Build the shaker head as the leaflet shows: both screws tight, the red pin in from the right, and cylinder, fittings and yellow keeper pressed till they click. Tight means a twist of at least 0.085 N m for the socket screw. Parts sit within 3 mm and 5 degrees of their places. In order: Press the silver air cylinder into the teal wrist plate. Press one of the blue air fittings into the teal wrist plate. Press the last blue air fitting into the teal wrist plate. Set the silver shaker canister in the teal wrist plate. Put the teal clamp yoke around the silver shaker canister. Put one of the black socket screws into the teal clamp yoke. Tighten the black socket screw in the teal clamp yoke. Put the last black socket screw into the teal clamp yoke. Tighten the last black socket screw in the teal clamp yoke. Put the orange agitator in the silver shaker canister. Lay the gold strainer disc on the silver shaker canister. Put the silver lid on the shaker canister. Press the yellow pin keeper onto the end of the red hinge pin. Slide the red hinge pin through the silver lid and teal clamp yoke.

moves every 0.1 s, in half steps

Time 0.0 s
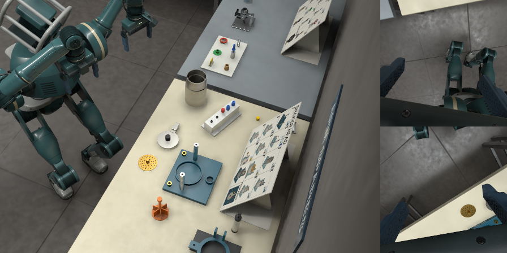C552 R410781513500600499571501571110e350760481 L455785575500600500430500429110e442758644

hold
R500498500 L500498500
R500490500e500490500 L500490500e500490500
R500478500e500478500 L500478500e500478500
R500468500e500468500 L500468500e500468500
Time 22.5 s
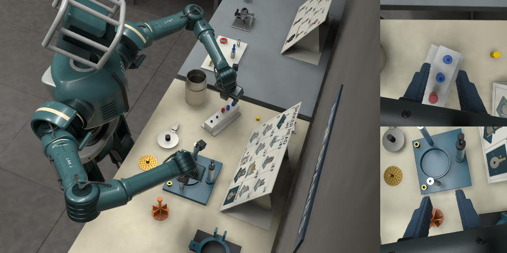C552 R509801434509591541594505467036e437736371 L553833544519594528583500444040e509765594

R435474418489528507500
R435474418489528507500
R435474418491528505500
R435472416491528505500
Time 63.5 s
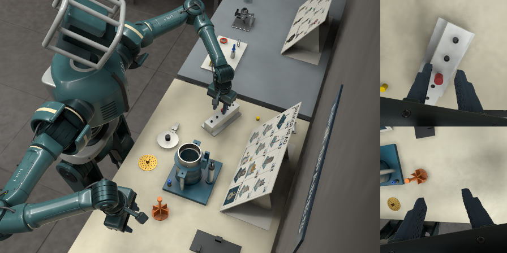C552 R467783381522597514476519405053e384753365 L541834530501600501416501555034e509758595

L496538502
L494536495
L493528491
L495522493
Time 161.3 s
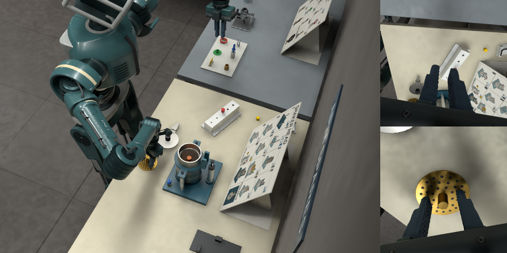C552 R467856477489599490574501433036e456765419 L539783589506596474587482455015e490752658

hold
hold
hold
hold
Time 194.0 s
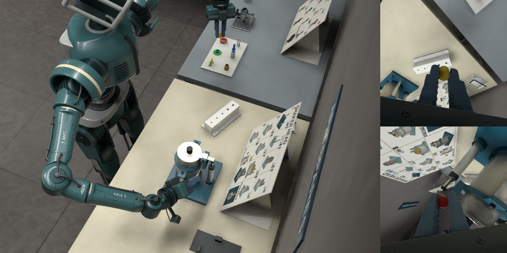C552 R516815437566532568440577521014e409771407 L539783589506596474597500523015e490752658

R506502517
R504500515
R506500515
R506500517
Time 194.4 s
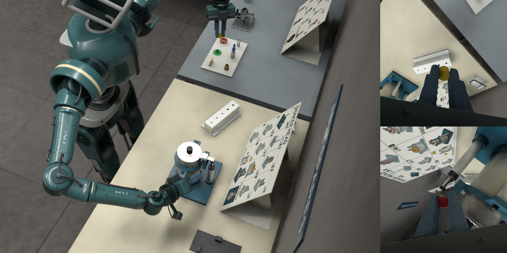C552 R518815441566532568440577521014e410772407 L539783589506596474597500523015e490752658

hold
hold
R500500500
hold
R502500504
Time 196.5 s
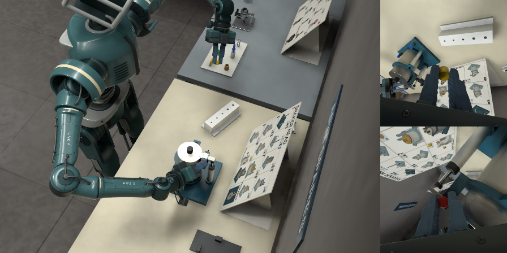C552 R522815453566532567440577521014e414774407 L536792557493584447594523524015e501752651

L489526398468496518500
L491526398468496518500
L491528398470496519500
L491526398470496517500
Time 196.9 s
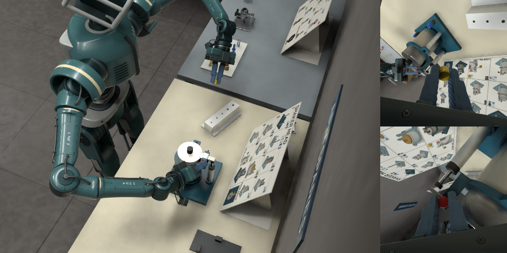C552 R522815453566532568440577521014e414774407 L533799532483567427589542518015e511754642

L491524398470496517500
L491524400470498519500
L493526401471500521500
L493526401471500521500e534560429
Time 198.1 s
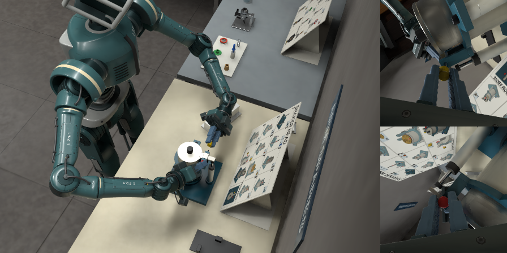C552 R522815453566532568440577521014e414774407 L528814470466501406561577479015e518799591

L498504480
hold
hold
hold
L500502498
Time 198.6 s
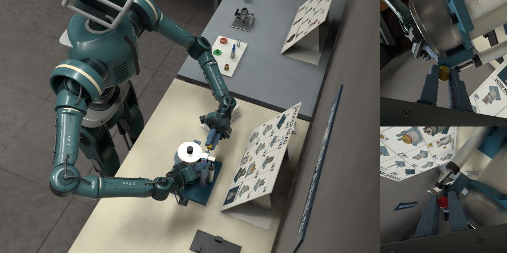C552 R522815453566532568440577521014e414774407 L528814469466501406561577479015e517800589

L500504496
L499502492
L497500488
L494500483
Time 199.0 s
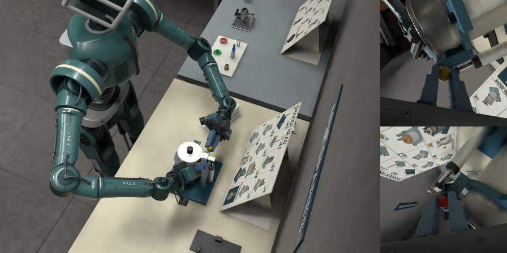C552 R522815453566532568440577521014e414774407 L527814467466500406561577479015e517800587

L492500483
L492500483
L492500483
L493500487
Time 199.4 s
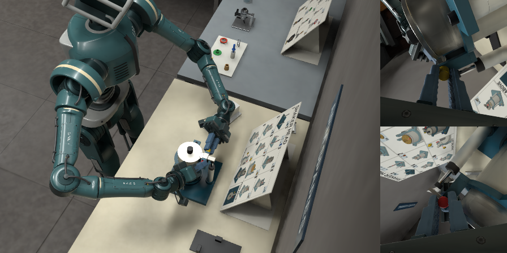C552 R522815453566533568440577521014e414774407 L526815464466500406561577479015e517801584

hold
R503498508
hold
L495500491
L496500498
L500500504
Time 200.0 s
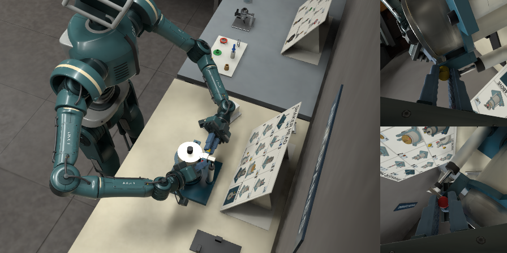C552 R522815453566533567440577521014e414774407 L526815464466500406561577479015e517801584

L499500506
hold
L500500502
hold
L500500504
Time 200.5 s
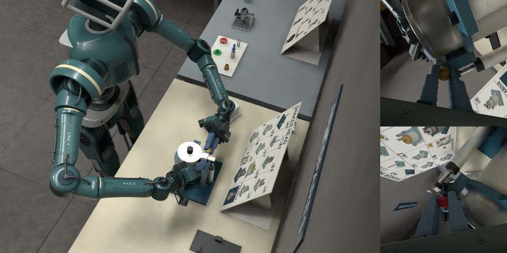C552 R522815453566533568440577521014e414774407 L527815464466501406561577479015e517801585

L504500515
L507500523
L506500519
hold
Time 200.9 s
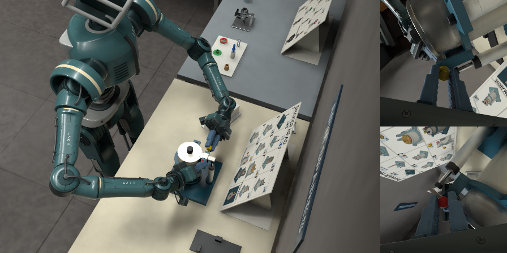C552 R522815453566533567440577521014e414774407 L527815468466501406561577479015e517801587

hold
L502500500
hold
L499500494
L495500487
L494500485
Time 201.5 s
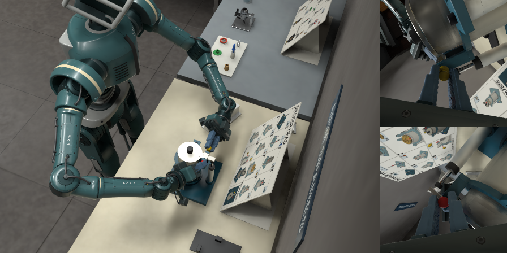C552 R522815453566533567440577521014e414774407 L527815466466500406561577479015e517801586

L494500485
L494500483
L494500485
L493500489
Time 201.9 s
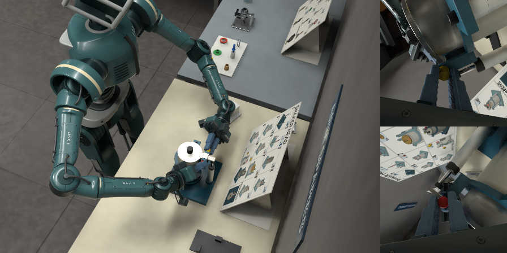C552 R522815453566533567440577521014e414774407 L527815464466500406561577479015e517801584

hold
hold
L496500498
L500500504
L499500506
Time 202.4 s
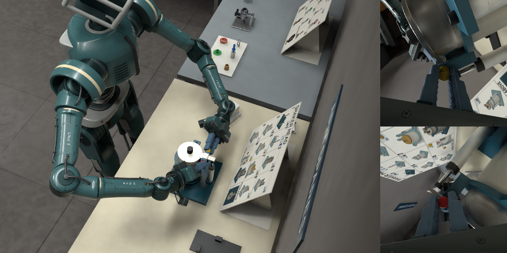C552 R522815453566533567440577521014e414774407 L526815464466500406561577479015e517801584

R501498506
L500500504
hold
R501498506500500500514 L500500504500502502514
R502500504 L500500504500502502513
R500500502 L502498502
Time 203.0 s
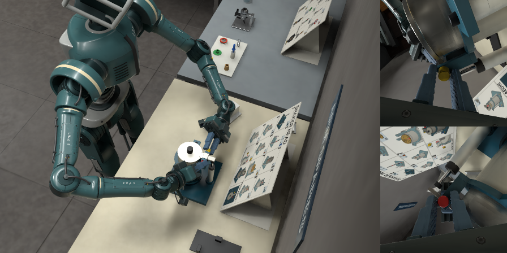C552 R522815453566533568440577521021e414774407 L526815464466500406560577478021e517801584

hold
hold
hold
L500500500
hold
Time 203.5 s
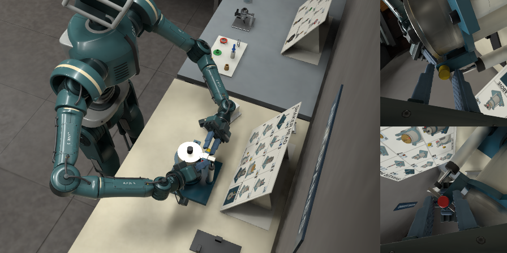C552 R522815453566533568440577521028e414774407 L527814464466500406560577478028e517801584

hold
R484490482 L508500521
R470480464 L517496546
R463468450 L523482563e512484558
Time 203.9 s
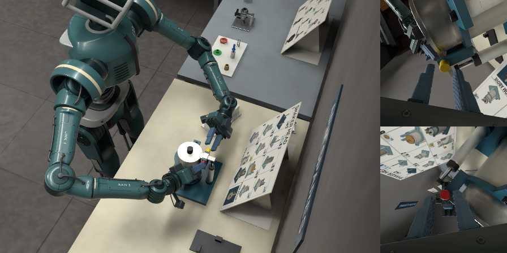C552 R518812448566533568440577521028e411772407 L529814471466500406560577479028e517800588

R466460442 L525468567e515476564
R471454432 L526456569e513472566
R475454435 L525454565e507472561
R483470458 L515470542e504480537
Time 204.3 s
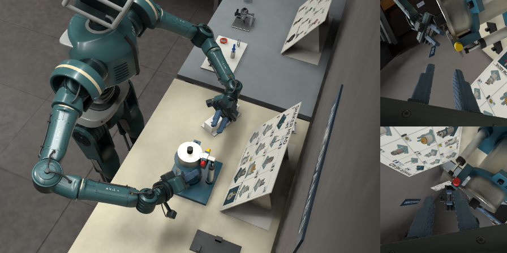C552 R512803435566533567440577521028e403766406 L534805485466500406560577479028e520795602

L504490515
R500500498
hold
hold
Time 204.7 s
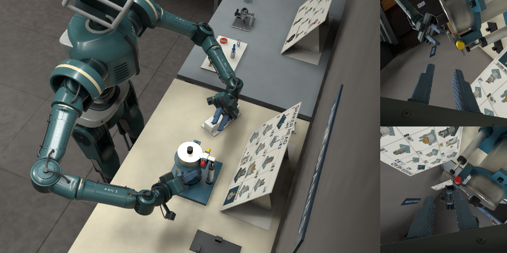C552 R512803434566533568440577521028e403765406 L534804485466500406560577478028e520794603

hold
hold
hold
hold
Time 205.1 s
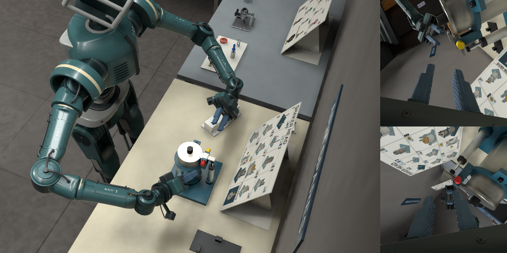C552 R512803434566533568440577521028e403765406 L534804485466500406560577478028e520794603

hold
hold
hold
hold
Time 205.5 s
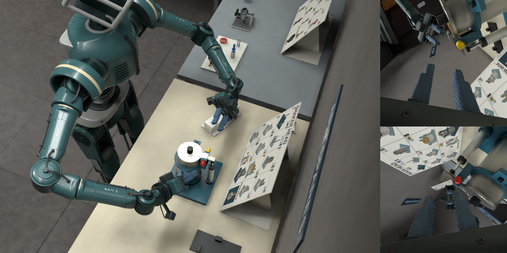C552 R512803434566533568440577521028e403765406 L534804485466500406560577478028e520794603

done
